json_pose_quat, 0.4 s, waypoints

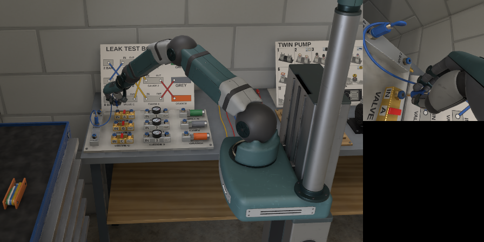R 506 -626 893, -15 -41 -90, 90 -43 5, 6, tips 15 37 124, 24 56 125, 7 59 125. Base. Camera 335 1037 1797, -5 -85 -52, -100 6 0
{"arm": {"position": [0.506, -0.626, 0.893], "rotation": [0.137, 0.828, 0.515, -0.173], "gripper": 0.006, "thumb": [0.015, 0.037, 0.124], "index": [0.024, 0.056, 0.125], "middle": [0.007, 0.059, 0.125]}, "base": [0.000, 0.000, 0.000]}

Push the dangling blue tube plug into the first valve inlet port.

{"arm": {"position": [0.507, -0.625, 0.884], "rotation": [0.099, 0.841, 0.507, -0.161], "gripper": 0.000, "thumb": [0.014, 0.048, 0.120], "index": [0.023, 0.052, 0.123], "middle": [0.006, 0.051, 0.122]}}
